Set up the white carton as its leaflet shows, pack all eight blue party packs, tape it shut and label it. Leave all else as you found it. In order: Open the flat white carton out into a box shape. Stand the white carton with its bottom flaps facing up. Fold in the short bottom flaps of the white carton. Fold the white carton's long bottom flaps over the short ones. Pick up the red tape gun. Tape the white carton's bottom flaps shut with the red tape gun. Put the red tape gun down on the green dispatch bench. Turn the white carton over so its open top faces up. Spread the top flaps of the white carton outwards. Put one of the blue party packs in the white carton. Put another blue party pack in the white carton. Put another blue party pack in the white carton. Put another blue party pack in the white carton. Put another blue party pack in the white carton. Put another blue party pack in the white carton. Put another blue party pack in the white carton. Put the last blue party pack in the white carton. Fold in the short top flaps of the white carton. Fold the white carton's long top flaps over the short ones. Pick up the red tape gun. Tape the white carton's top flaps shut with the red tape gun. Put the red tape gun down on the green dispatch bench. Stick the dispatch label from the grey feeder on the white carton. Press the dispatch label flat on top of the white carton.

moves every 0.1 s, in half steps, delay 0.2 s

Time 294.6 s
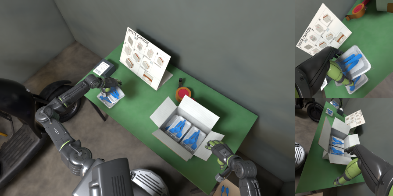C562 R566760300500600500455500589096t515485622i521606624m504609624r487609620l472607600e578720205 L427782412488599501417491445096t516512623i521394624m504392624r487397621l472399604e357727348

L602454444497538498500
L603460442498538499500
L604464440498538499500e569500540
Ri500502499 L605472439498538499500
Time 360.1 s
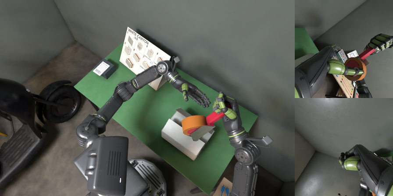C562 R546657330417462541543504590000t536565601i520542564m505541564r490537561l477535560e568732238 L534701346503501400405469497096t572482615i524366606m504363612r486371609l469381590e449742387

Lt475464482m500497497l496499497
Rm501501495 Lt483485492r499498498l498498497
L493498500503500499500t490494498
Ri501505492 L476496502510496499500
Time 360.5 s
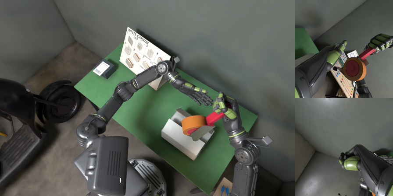C562 R546657330417462541543504590000t536565602i520542564m505541564r490537561l477535560e568732238 L534701346503501400405469497033t563400576i527357597m504347603r483356598l461379587e449742387

Rr500505487 L455494502522494499500t497499501m500500499
L435496504537490496500e444472532
R495494501500502500500 L424504504547488495500e433464535
R500488504499510497500 L440528500552486494500t501500500
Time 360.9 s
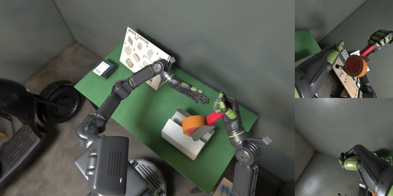C562 R546657330417462541543504590000t536565602i520542564m506540564r490537561l477535560e568732238 L529701346506513401405470490029t556396574i527357597m504347602r482355597l460377585e445740389

R505482507499520497500 L466556494557486494500
R512478507499526497500e502458469 L494584490559486495500
R514478508500528496500e501450463 L513600486559486495500m500500501
R512476507500530496500i501505492m500501496e499448469 L519606483558486497500t498499500
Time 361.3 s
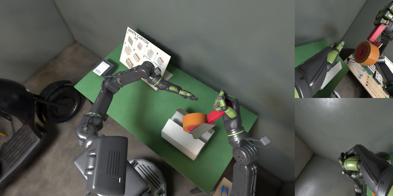C562 R547655332421463549552503585000t536565602i521542564m506540564r490537561l477535560e568729236 L519712346518550415406483470030t557397575i527357597m504347601r482355597l460377585e432735395

R511478509499530495500l500506485e496446475 L520608482559486495500t499499500
R508476510499528495500 L520608482557486494500t501500500
R508476510499528497500 L520610482559486495500m500500499
R510476511499528497500 L519610483560484493500t499500500
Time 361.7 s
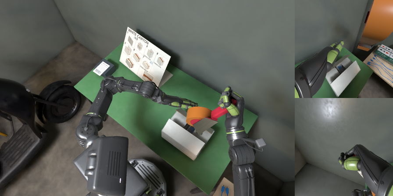C562 R551651335432467565569500572000t537565602i521542564m506540564r490537561l477535560e568719229 L524736344528579446410502457030t556396574i527357597m504346602r482355597l460377585e431736395

R509478512499530495500 L522610483560484493500t501500500m500500499
R508478514499530495500t497508496l499505485 L522610483560486493500t499500500
R509476512500530496500 L523608484557486494500
R507476511499526497500e501486526 L525598489548488493500e548542458
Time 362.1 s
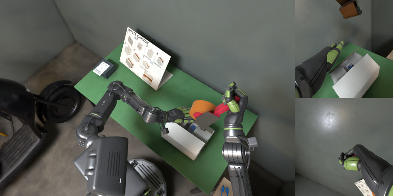C562 R554647338447469579583497555000t537565602i521542564m506540564r490537561l477535560e567711229 L529761342535593487416526452030t556396574i527357597m504347601r482355597l460377585e439743391

R506478510501522498500m499501496e500484523 L525586496538490494500e537534464
R501486505501514498500e501492514 L514570496521494496500e518532473
Rr499505488 L502560489e504532481
L493560484e496532484
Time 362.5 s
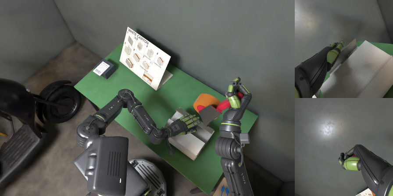C562 R558643340461469587592495540000t536565603i521542564m505540564r490537561l477535560e567709234 L535782341538590520421543456030t556396574i527357597m504347601r482355597l460377585e449752383

R493496500t497508494m500501496 L488566484e491534483
L484566484
L481566484t501500500i500501501
Rt498508495 L482562487t500499500m500501502r500501501
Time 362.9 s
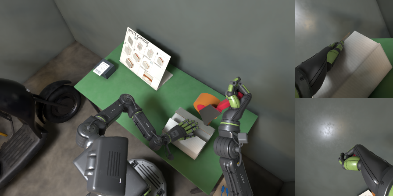C562 R557642340462469587592495539000t536565602i521542564m505540564r490537561l477535560e567709235 L534795337539589521422545457030t556396574i527355596m504346601r482355597l460376584e449760379

Rm501501496r500505488 L483560490499502506500
L490546494i501504505m500500501r500500501l500502503e495514493
L493540496t497499501i501505505r500501502l500502503e499508495
Ri501505493 L494526499t496500502i501505506r500501502
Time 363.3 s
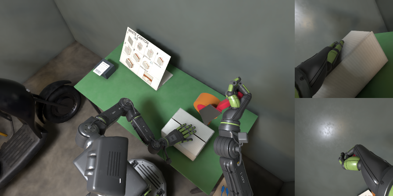C562 R558643341462469587592495539000t536566601i521542564m505540564r490537561l477535560e567709235 L532805335540589522422545457031t556395573i526354593m504346601r482355597l460376584e446766375

Rt498507496 Lt500501502m501503503r501501501
Lt502502502i500504505m501504503r501501501
Lt504503502m501503503
Lm501502501
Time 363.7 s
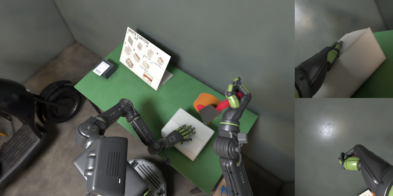C562 R557642340462469587592495539000t536565602i521542564m506540564r490537561l477535560e567709235 L532808335540589521422545457028t552394573i527356596m504346601r482354597l460377586e446767375

R495500501 Lt505504502m500502502l499501500
R485512514m500502496 L492514498500502504500
R471528529498500499500 L488514497500504504500t506503502r499502501
R456548548497500498500 Lt506503502m500502503l499501501
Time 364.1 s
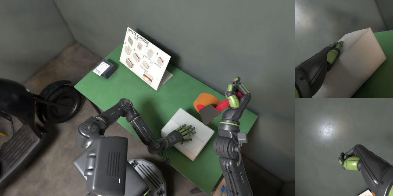C562 R557643341462469587592495538000t537565602i521542564m506540564r490537561l477535560e567709235 L532808335541589521422546457029t553395574i528356597m505346601r483355597l461378586e446767375

R443562562497500498500m499501496e503544571 Lt506503502
R435570571498500496500e499568592 Lt504503502r500501501
R434572573498502496500e486584608 Lr500500501
R433574575498502496500e476580600
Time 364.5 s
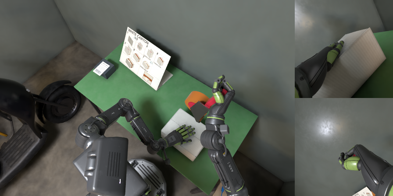C562 R548655352461471588592494539000t537565602i521542564m505541564r490537561l477535560e568715244 L532808335541589520422546458030t555396574i527357597m504346601r482355597l460378586e445767376

R431572571498500496500e466576594
R424566567496500495500e456570590 Lt503502502r500502502
R418568565495500497500m500501495e454556582 Lt503502501i499504504m499502503r500502502l500500501
R408556562496500495500e450538577 Ll501500500
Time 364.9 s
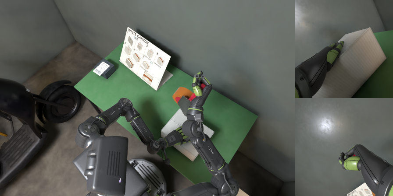C562 R535672368461475589592492538000t537565602i521542564m505541564r490537561l477535560e563732265 L532808335541589520422546458030t555396575i527357597m505346601r482355597l460378586e445767375

R405556560496500495500i500505492m501501495e449532572 Lt503502501r500502502
R405554556496500495500t497508495e448526565 Lt503502501m500501501l500500499
R412564551494500494500e447532555 Lt505502501m500502502r499502503
R434584533m500501496e457548526 Li498503503m499502502
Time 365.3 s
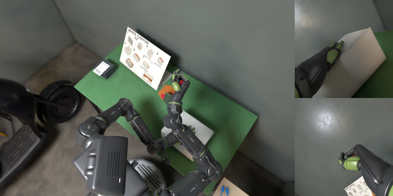C562 R515685382461479589592490538000t537565602i520542564m505540564r490537561l477535560e553743282 L531808335541589520422546458030t555396575i527357597m505346602r483355597l461378587e445767376

R458604512495500497500e471564495 Lt503501501m499501501
R479610497495500497500e481568473 Lm499502501r500501502
R492606490496500495500e488566461 Li498503504r500501501l500499497
R500594488i501504492e492556458 Lm500503502r500502502l500499497
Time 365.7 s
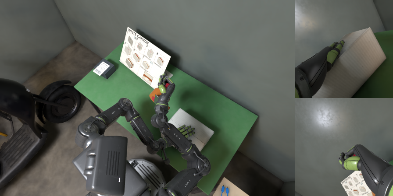C562 R503706388460483590592488538000t536565602i520542564m506540564r490537561l477535560e543753288 L531808335541589520421546458030t557396574i527357597m504346602r482355598l460378587e446767375

R506580490e495546460 Lm500503503r500503503l500498497
R508562491r499505488e494536466 Li499503504m500501502r500502502l500499496
R508548491e488536470 Lr500501501l500498496
R511524485e490528473 Lt501501502i499502503m500502503l500497495
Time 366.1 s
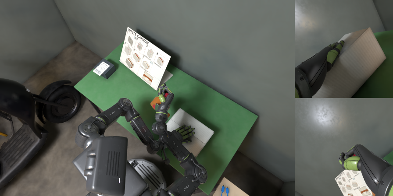C562 R503726386460484590592487538000t536565602i521542564m506540564r490537561l477535560e541766280 L531808335541589520421546458030t556396574i526357597m504347601r482355598l460378586e445767376

R517506482e500516477 Ll500499500
R515498486497500498500 Li499503504l500501503
R507500492492500493500 Li500504504m501503503l500502503
R505502496490500489500i501505493 Li500503503r501502502
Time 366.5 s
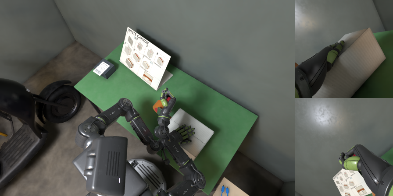C562 R506731383460485590591487538000t536565602i521542564m506540564r490537561l477535560e539773273 L531808335541589520422546458030t556396574i526356597m504346601r482355597l460375582e445767375

R507502495489500487500e515488495 Li500503502
R508502493487500486500t498507496l500506484e513490494
R508502493487502486500r500506487e516486496 Li499503503m500503504
Re523480497 Lt499501502i498504503
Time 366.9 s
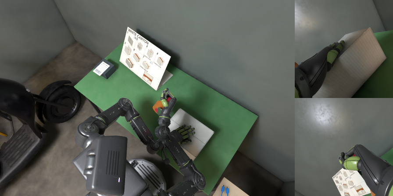C562 R506731383459486590591486539000t536566601i521542564m506540564r490537561l478535560e539773272 L531808335541589520421546458030t557397574i527357597m505347602r483355597l460378586e445767376

R507502495487500486500 Li498503503m499503504
Ri501504493 Lt499500502r499502502l499499497
Li498502502m499503503l499499497
Rt497506496l499506484 Lm499502502l499499496
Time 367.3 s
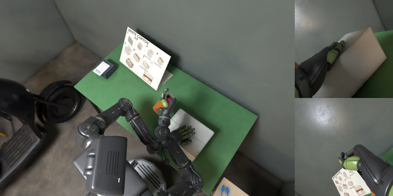C562 R506731383460486591591486538000t537566602i521543564m506540564r491537561l478535560e537775272 L531808335541589520421546459030t557397574i527357596m505347602r483355597l461378587e446767376

R505500496r499506488 Lt499500501i499502503m499502502
R504500498i500504493 Lt498500502i499501502m499503503l499499497
R507492495 Li499502503l500500501
R513482489488500488500t497506497r499505488 Lt497500502i499504504l500499501
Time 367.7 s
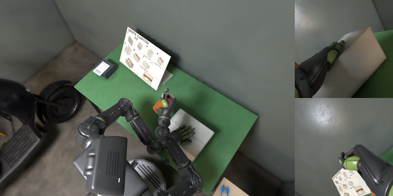C562 R506731383460486591591486538000t537566601i521542564m506540564r490537561l478535560e537775272 L531808335541589520421546459030t557396574i526356596m504346601r482355597l460377584e446767375

R519472483492500490500l498505485 Ll501501502
R524468479493498492500t497505497m499501496r499506487 Lt498500501r499502503
R532464473496498495500e528482484 Li499504505
R541464466498500499500e521494475 Lt500501501m499503504
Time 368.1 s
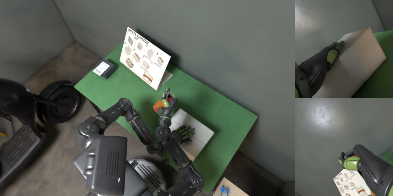C562 R508727381461483590592488538000t537566602i521542564m506540564r490537561l478535560e538775272 L531808335541589520421546459029t556396575i526357597m504347602r482355597l460377585e445767376

R549468457502500504500l499506485e513506466 Lt500501501r499502502
R557470450506498506500r499505488e512510456 Li499503504r499501501
R562480446506498506500i501504494m500502496l499506485e506516450 Lt499501502m498503503
R562484446506500506500t498505498e509512449 Lt498501502m498502502r499501502
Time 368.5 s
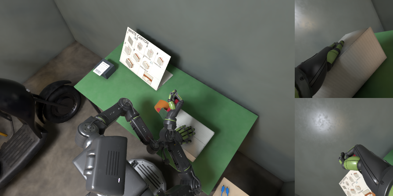C562 R516721374463470588593495537000t537566601i521542564m505540564r490536561l478535559e535779268 L531808334541589520421546459029t555396574i527357597m505347602r483355598l460377585e445767376

R560494449505500507500l499506485e503514451
R559502451506498506500m501502496e501512450 Lt500501502i498504504m498503503r499501501
R555508453508498507500t497505497e491516453 Lt502501502r499503503
R551508456507498508500e493512457
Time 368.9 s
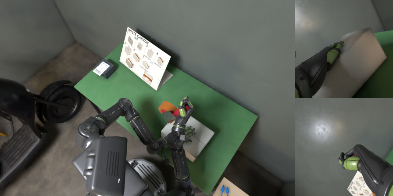C562 R529718364469455584593504537000t537565602i521542564m505540564r490536561l478534559e527788260 L531808334541589520421546459029t554396574i527357597m505347602r483355598l460377585e445767376

R547510460506498506500m500501497r500506489 Lt500501501i498503503m497503503r499501501
R542514464506500506500 Li498503503
R537518468506500506500i500503494 Lr499501500
R530518473504498505500 Lt500500501
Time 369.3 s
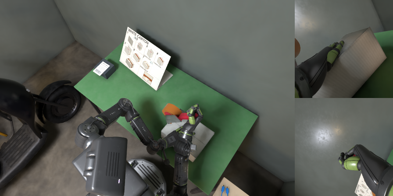C562 R540719355475443578592511538000t537565602i521542564m506540564r490536561l478534559e519793253 L531808334541589520421546459029t555396575i527357597m504347602r482355598l460377585e446767375

R522512483 Lt501501501
R512508491497500498500 Lt499500501r499502502
R507504495 Lt501501501
R507504495e510498487 Lm499503503r500502503
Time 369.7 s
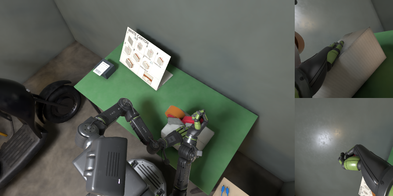C562 R546721349478437575591514539000t536565602i520542564m505540564r490536561l478534559e517795248 L531808334541589520421546459029t554396575i526357597m504347602r482355597l460377585e445767376

R511502490l500506485e512498484
R514502487r499507489e516496481
R514502487r499506489 Lt502501501i499503503m498503504r500501502
R514504487l499506485
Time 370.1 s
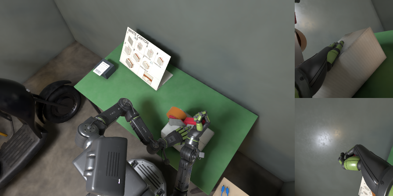C562 R548721347478438575591515539000t536565602i520542564m505540564r490536561l478534559e517795247 L531808334541589520421546459029t555396575i527357597m504347602r482355597l460377585e445767376

R508504493i501503494 Lr500501501
Lm499503504
Lt502501501r501504504
Lm499502502r501501501
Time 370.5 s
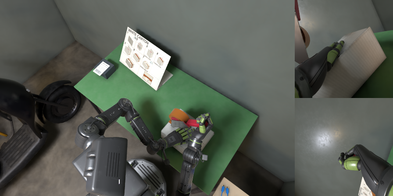C562 R550721345478438575591515539000t536565602i521542564m505540564r490536561l478534559e519794244 L531808334541589520421546459030t556396574i527357597m504346602r482355598l460377585e445767376

R499504502 L494512506i499503504m499503503r501501501
R499506502 L493496505t500501501m499502502
L487480502499500506500
R498508503r500506489 L471474490499512506500m499503503
